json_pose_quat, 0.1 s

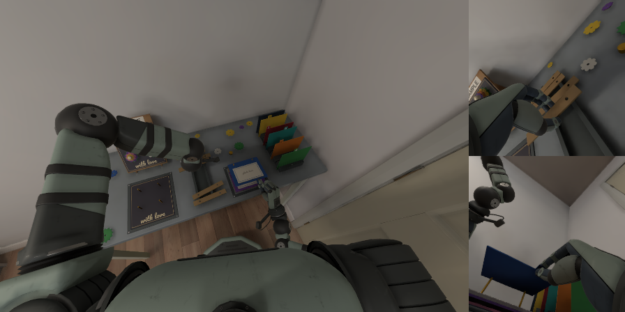R 379 -137 70, 89 45 -6, 17 -20 97, 0, tips 13 32 104, 14 42 105, 6 38 53, -8 36 47. L 499 128 56, 0 1 -100, -93 -36 0, 18, tips 13 -23 104, 20 -53 105, 6 -53 105, -9 -34 52. Base. Head -6 57. Camera 123 -8 685, 53 -5 -84, -10 -99 0
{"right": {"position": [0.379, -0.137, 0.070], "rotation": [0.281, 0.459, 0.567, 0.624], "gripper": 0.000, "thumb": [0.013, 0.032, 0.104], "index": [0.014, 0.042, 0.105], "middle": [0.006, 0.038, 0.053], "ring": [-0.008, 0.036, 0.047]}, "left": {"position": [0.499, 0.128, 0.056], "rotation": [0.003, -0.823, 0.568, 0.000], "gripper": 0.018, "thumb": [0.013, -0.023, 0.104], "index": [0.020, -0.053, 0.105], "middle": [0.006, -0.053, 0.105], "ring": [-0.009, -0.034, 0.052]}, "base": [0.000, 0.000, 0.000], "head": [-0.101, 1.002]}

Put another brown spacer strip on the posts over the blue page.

{"right": {"position": [0.379, -0.138, 0.063], "rotation": [0.280, 0.460, 0.567, 0.623], "thumb": [0.015, 0.045, 0.100], "index": [0.016, 0.031, 0.101]}, "left": {"position": [0.499, 0.128, 0.055], "rotation": [0.002, -0.823, 0.569, 0.000], "gripper": 0.003, "thumb": [0.013, -0.027, 0.104], "index": [0.020, -0.051, 0.105], "middle": [0.005, -0.052, 0.104]}}
